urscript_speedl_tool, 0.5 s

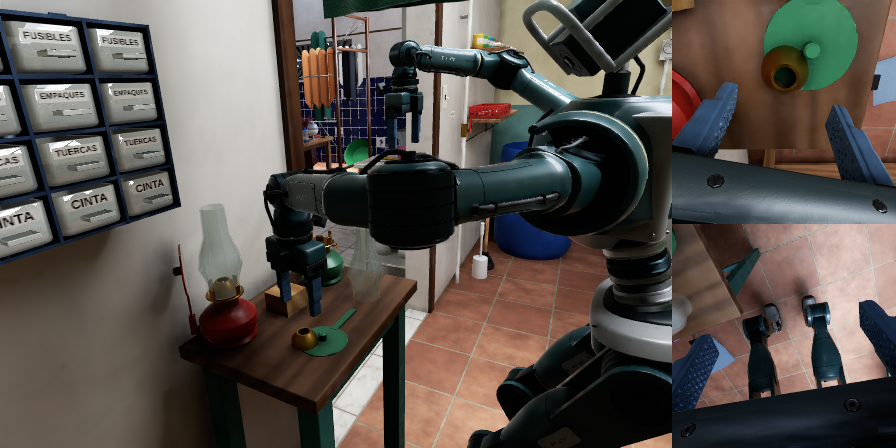R 171 142 1071, 0 100 0, 61 0 79, 110. L -84 367 657, 1 100 0, 73 0 -69, 70. Base. Camera 459, -2 32 95, 100 5 0

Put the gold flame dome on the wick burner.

speedl(in_tool([0.000, 0.000, 0.000, 0.00, 0.00, 0.00]), a=5) # right
rq_move(0) # right
speedl(in_tool([0.003, 0.003, 0.120, 0.00, -0.01, 0.24]), a=5) # left
rq_move(93) # left
set_base([0.000, 0.000, 0.000])
